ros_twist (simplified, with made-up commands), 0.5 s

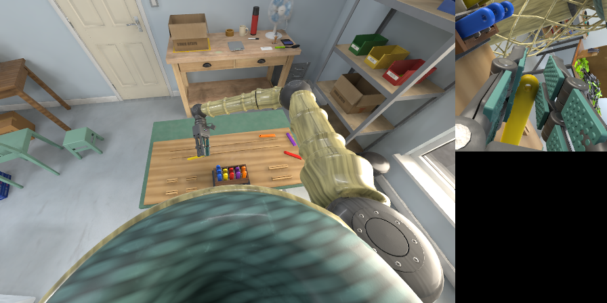R 565 -11 192, -91 11 -39, -22 66 72, 21. Base. Head -15 57. Camera 118 -19 855, 53 -14 -83, -26 -97 0

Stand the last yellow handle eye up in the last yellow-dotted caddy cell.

twist: {linear: {x: -0.015, y: -0.164, z: 0.061}, angular: {x: -1.21, y: 0.74, z: -0.30}}
gripper: {position: 0.000}
cmd_vel: {linear: {x: 0.000, y: 0.000}, angular: {z: 0.000}}
head: {pan: 0.00, tilt: 0.00}
